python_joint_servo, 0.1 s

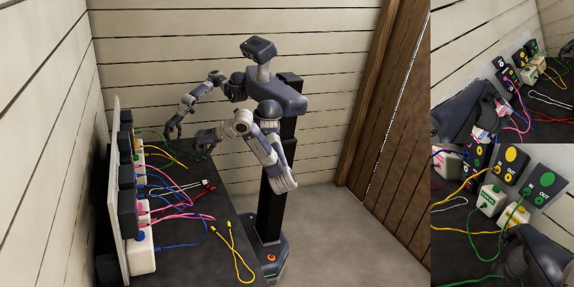R joints 77 87 -103 115 68 -41 36, 454 -227 137, 0 16 -99, 97 25 4, 40, tips 15 20 124, 24 74 125, 6 75 125, -10 40 66, -21 39 59. L joints 79 76 -35 99 102 -98 -4, 405 340 385, 12 -25 -96, -88 43 -22, 12, tips 15 -28 124, 16 -66 125, 6 -44 75, -10 -40 66, -21 -39 59. Torso joints 596. Base. Camera 620 1329 1014, -22 -83 -51, -97 25 2
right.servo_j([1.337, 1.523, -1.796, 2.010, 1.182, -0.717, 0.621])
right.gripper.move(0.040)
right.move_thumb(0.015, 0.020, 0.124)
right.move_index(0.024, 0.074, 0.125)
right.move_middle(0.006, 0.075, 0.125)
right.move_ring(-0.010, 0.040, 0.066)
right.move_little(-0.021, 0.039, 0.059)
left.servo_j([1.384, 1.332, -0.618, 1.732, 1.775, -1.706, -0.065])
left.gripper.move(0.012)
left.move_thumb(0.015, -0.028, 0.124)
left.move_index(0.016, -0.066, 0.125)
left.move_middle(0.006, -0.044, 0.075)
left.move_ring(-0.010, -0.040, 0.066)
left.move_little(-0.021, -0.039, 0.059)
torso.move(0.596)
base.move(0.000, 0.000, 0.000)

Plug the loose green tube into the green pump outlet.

right.servo_j([1.388, 1.495, -1.871, 2.007, 1.340, -0.617, 0.326])
right.gripper.move(0.036)
right.move_thumb(0.015, 0.025, 0.124)
right.move_index(0.024, 0.072, 0.125)
right.move_middle(0.006, 0.072, 0.125)
right.move_little(-0.021, 0.039, 0.060)
left.servo_j([1.386, 1.323, -0.622, 1.738, 1.770, -1.704, -0.069])
left.move_index(0.015, -0.066, 0.125)
torso.move(0.601)
